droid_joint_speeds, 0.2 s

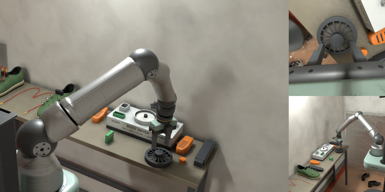R joints 36 55 26 89 -32 43 -56, 591 -185 83, 1 0 -100, 86 -50 0, 59. Torso joints 566. Base. Camera -631 -595 975, 82 34 -46, 43 -90 10

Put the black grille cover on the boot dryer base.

[-0.01, 0.17, 0.01, -0.06, -0.19, -0.05, 0.11, 0.46, 0.001, 0.000, 0.000, 0.00]
